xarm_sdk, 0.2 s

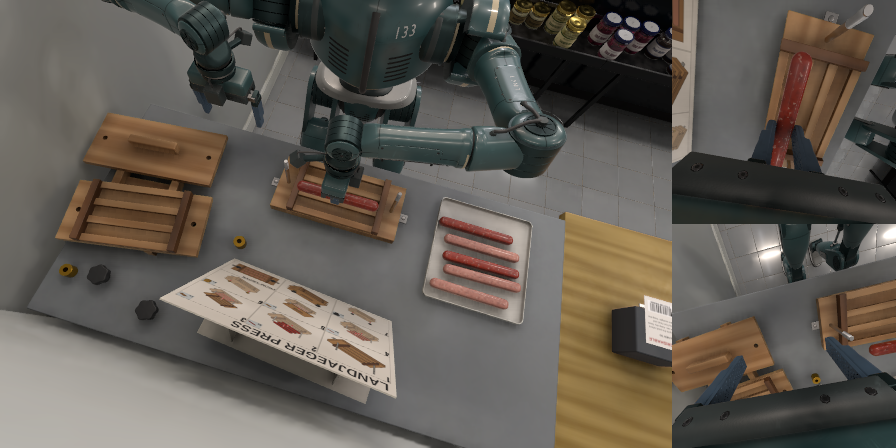R 282 -263 204, 0 1 -100, 9 100 1, 110. L 384 -8 130, 1 0 -100, -100 8 -1, 23. Base. Camera 729 18 835, -36 -2 -93, -20 98 6
right.set_servo_cartesian([282.5, -263.2, 203.6, 179.5, 0.1, 175.1])
right.set_gripper_position(850)
left.set_servo_cartesian([384.0, -8.0, 129.9, -179.5, 0.1, -94.7])
left.set_gripper_position(180)
base.move(0.0, 0.0, 0.0)

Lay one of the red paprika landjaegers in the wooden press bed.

right.set_servo_cartesian([282.5, -263.1, 203.6, 179.5, 0.1, 175.1])
left.set_servo_cartesian([384.2, -7.5, 102.4, -179.6, 0.2, -94.7])
left.set_gripper_position(162)
